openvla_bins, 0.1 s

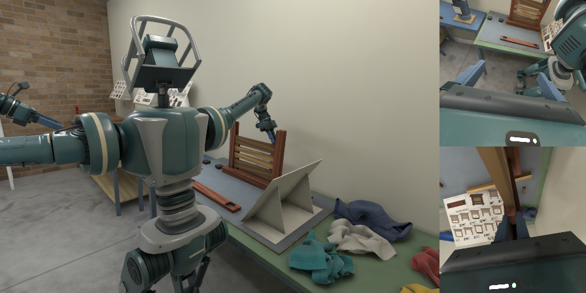R 316 -33 1347, 35 92 -17, 74 -16 66, 15. L -604 -81 857, 63 37 68, 65 23 -73, 110. Base. Camera 620, 3 -96 -26

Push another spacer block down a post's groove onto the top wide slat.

128 129 128 128 128 128 69 128 128 128 128 128 128 255 128 128 128
